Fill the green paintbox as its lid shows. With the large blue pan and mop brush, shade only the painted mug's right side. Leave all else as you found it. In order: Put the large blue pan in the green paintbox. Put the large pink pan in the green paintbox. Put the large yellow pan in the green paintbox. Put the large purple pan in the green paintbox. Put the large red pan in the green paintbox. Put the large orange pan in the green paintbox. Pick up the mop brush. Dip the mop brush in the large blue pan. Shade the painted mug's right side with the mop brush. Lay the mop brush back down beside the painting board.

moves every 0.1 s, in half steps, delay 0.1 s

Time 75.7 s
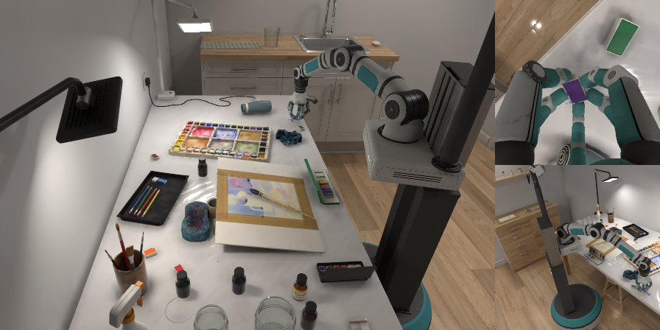C533 R577710702500600500400500501031t500474646i518495643m512516643r486522646l480493645e611605617

R503400465500496500500
R506420439500492500500t500508497i496500498m497497498r503488495l506502497
R507458412499488498500
R505486394499486498500
R506494384500484500500t500508496m498499499
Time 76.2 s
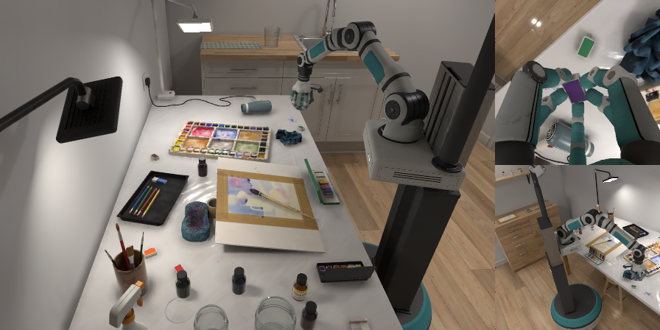C533 R578692687500600500400500494031t500474646i517495643m511515643r486521646l480493645e613580607

R509494378498484501500
R509496375497484499500
R509496378499484498500
R508496380500484500500
R509496389498486501500
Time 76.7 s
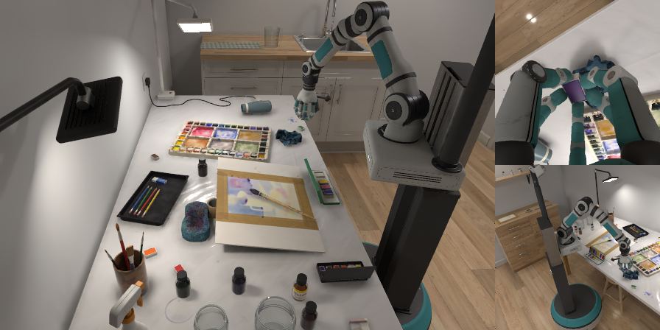C533 R580691651500600501403500477031t500474646i517495643m511515643r485521646l480493645e616556587

R508496406497488499500
R506496425497490499500r503487495
R503498443497492499500
R503498457500494500500
R502498477
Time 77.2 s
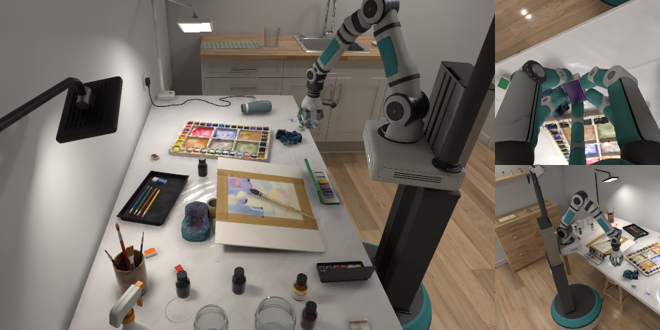C533 R582691632500600501405500469031t500474646i517495643m511515643r485521646l479493645e617550577

hold
hold
hold
Ri497499498m498499499
hold
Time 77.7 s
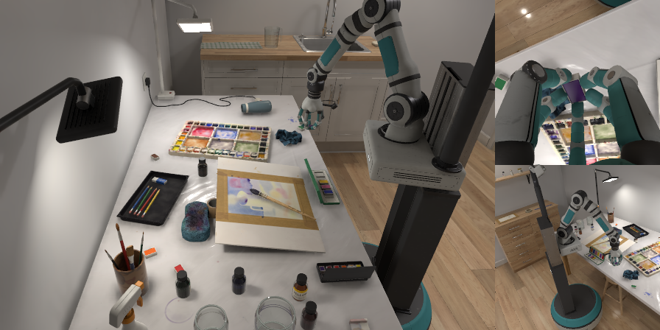C533 R582691631500600500405500469031t500474646i517495643m511515643r485521646l479493645e617549577

hold
R503500501
hold
hold
hold
B499505501
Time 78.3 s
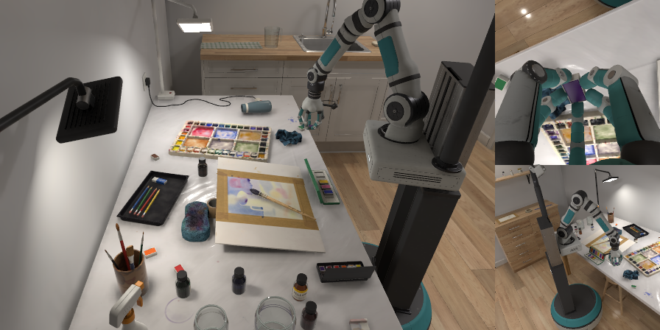C533 R582691631500600500405500469031t500474646i517494642m511515643r485521646l479493645e617549577

Ri497498499m499500499r503487494l507503496 B498517502
R501496494500500500500 B497532504
B495545506
B494552507
B494553507
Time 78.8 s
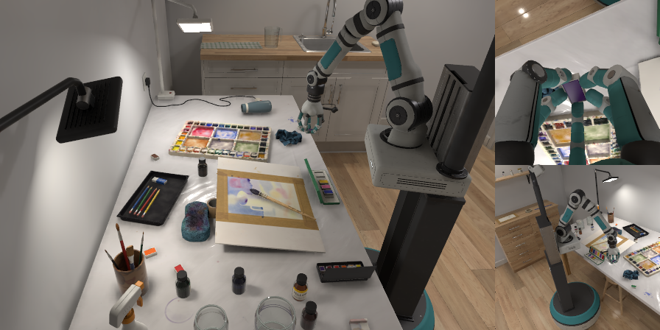C533 R579691618500600500405500467031t500474646i517494643m511516643r485521646l480493645e616549564

B495550506
B495542505
R501500502 B497529504
B498515502
B502508501
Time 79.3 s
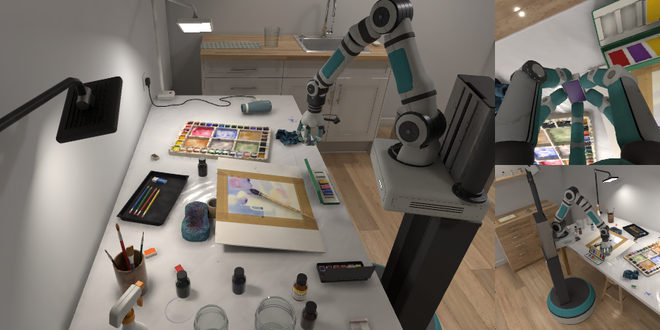C533 R576691591500600501406500465031t500474646i517494643m511516642r485521646l480493645e613549539

B509513502
B518525504
B525537505
B530545506
B531548506
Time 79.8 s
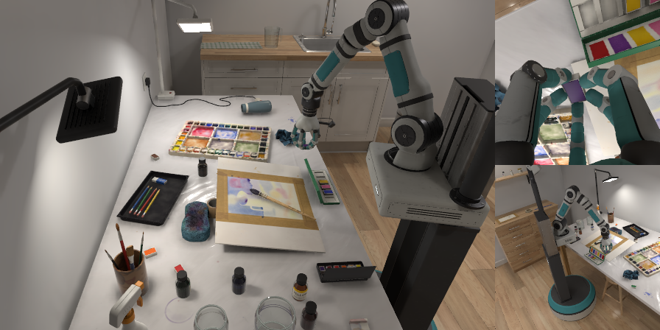C533 R564691578500600500407500464031t500474646i517494643m511516642r485521646l480493645e600549524

B531547506
B528542505
Rm499500500l506503497 B522534504
B515523503
B507511502
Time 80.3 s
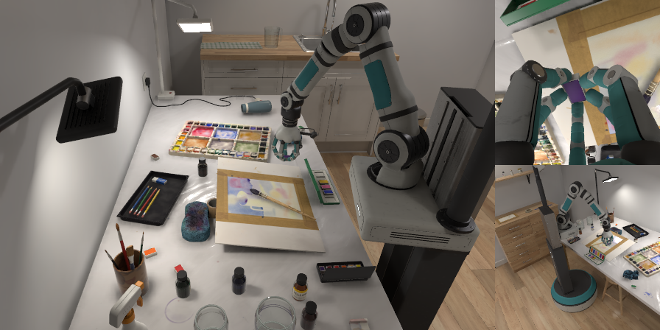C533 R544691556500600500407500462031t500474646i517494643m511516643r485521646l480493645e583549505

hold
hold
hold
hold
hold
